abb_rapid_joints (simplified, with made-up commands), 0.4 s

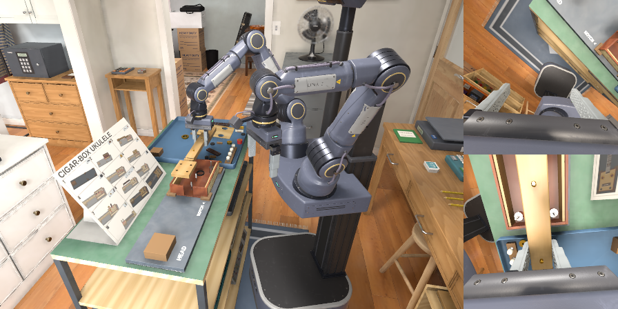R joints -14 32 2 95 -23 61 -42, 463 -117 992, 0 -1 -100, 94 -34 0, 35. L joints 7 -10 6 102 -20 88 16, 302 327 1151, 0 0 -100, 30 -96 0, 110. Torso joints 521. Base. Camera 479 1031 1606, -11 -85 -51, -99 14 -2
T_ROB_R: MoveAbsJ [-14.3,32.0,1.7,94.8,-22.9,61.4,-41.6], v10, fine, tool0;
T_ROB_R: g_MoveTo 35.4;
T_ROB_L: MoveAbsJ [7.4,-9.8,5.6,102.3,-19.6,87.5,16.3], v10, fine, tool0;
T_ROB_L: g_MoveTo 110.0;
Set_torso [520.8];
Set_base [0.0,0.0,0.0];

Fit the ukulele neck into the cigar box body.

T_ROB_R: MoveAbsJ [-23.1,44.9,4.1,79.5,-22.0,66.4,-33.3], v300, fine, tool0;
T_ROB_R: g_MoveTo 0.0;
